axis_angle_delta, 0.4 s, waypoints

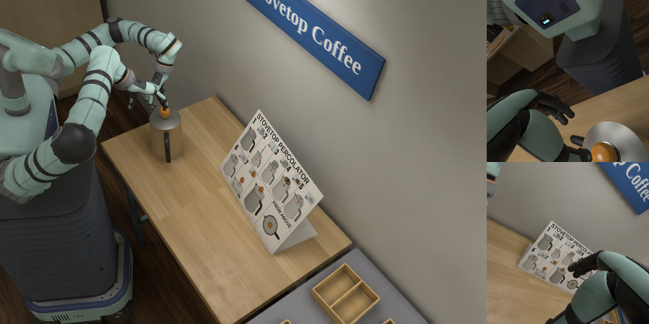R 405 -10 437, 0 0 -100, 100 0 0, 81, tips 13 -10 103, 18 89 104, 3 90 105. L 426 187 281, 9 13 -99, 58 80 16, 44, tips 13 -11 104, 20 -68 105, 5 -68 106. Base. Camera 491 -1012 1390, 14 62 -77, 99 -13 7

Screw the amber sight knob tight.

right position: 0.0 0.0 0.0
left position: -2.1 -1.0 2.3; rotation: -0.03 0.02 1.00 11.8; gripper: 4.4; thumb: 0.1 0.0 0.0; index: 0.0 0.0 0.0
base: 0.0 0.0 0.0
